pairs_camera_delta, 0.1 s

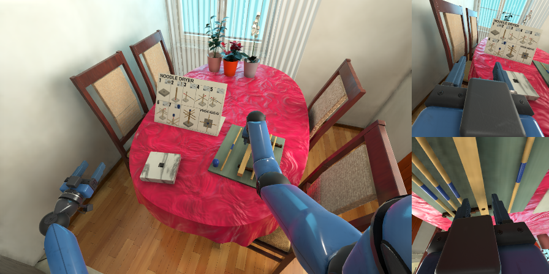R 237 33 985, 13 48 87, -91 -29 29, 49. L -443 114 746, 11 -70 71, 99 8 -8, 62. Base. Head -14 45. Camera 782, 0 -71 -70

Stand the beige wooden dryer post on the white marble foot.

R: position x=+2 y=+9 z=+18 rotation rx=+0.2 ry=+0.1 rz=+0.1 | L: position x=+0 y=+0 z=+0 | base forward=+0 left=+0 turn_left=+0.0
